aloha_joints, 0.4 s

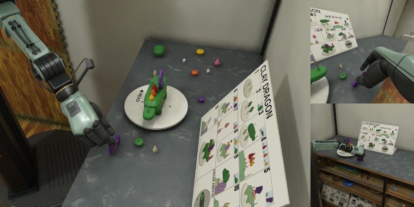R joints 69 -9 89 7 -27 31, 307 -441 66, 50 -16 -85, -10 -99 13, 12, tips 20 33 149, 21 78 150, 8 52 89, -13 48 80. Torso joints 824. Base. Camera 251 -992 715, 24 68 -69, 94 -34 -1
[1.204, -0.160, 1.557, 0.121, -0.475, 0.537, 0.11, 0.020, 0.033, 0.149, 0.021, 0.078, 0.150, 0.008, 0.052, 0.089, -0.013, 0.048, 0.080, 0.824, 0.000, 0.000, 0.000]

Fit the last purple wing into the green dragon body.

[1.309, -0.120, 1.528, 0.506, -0.587, 0.060, 0.02, 0.020, 0.039, 0.147, 0.021, 0.073, 0.149, 0.008, 0.052, 0.088, -0.013, 0.049, 0.079, 0.824, 0.000, 0.000, 0.000]
